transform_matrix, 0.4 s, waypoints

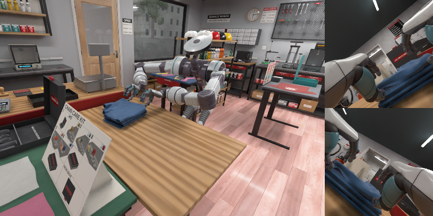R 707 -314 97, 82 10 -56, 54 20 82, 48, tips 21 24 153, 29 92 154, 6 92 155. L 695 -137 94, 83 -1 -56, -56 3 -83, 48, tips 21 -23 154, 30 -91 154, 6 -92 154. Base. Camera 1593 696 572, -74 -54 -39, -60 80 5
right matrix: -0.195 0.537 0.821 0.707 0.975 0.200 0.100 -0.314 -0.110 0.819 -0.563 0.097; gripper: 0.048; thumb: 0.021 0.024 0.153; index: 0.029 0.092 0.154; middle: 0.006 0.092 0.155
left matrix: -0.025 -0.564 0.825 0.695 -1.000 0.026 -0.013 -0.137 -0.014 -0.825 -0.564 0.094; gripper: 0.048; thumb: 0.021 -0.023 0.154; index: 0.030 -0.091 0.154; middle: 0.006 -0.092 0.154
base: 0.000 0.000 0.000

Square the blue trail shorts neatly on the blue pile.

right matrix: -0.196 0.538 0.820 0.683 0.974 0.200 0.101 -0.314 -0.110 0.819 -0.563 0.104; index: 0.029 0.093 0.154; middle: 0.006 0.093 0.154
left matrix: -0.024 -0.565 0.825 0.671 -1.000 0.026 -0.011 -0.139 -0.015 -0.825 -0.565 0.102; gripper: 0.047; thumb: 0.021 -0.024 0.154
